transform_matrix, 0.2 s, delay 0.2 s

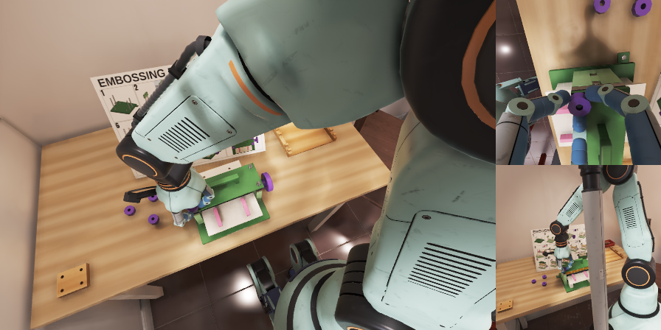R 259 237 128, 0 0 -100, 81 -59 0, 25, tips 0 -20 147, 21 6 146, -15 11 147. Base. Head -22 60. Camera 39 185 642, 46 -19 -87, -37 -93 0
matrix: 0.588 0.809 -0.001 0.259 0.809 -0.588 0.001 0.237 0.000 -0.001 -1.000 0.128; gripper: 0.025; thumb: 0.000 -0.020 0.147; index: 0.021 0.006 0.146; middle: -0.015 0.011 0.147
base: 0.000 0.000 0.000
head: -0.383 1.048

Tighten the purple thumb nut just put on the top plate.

matrix: 0.592 0.806 -0.002 0.260 0.806 -0.592 -0.001 0.238 -0.002 -0.001 -1.000 0.128; gripper: 0.039; thumb: 0.000 -0.028 0.146; index: 0.023 0.012 0.146; middle: -0.024 0.014 0.146
head: -0.382 1.046
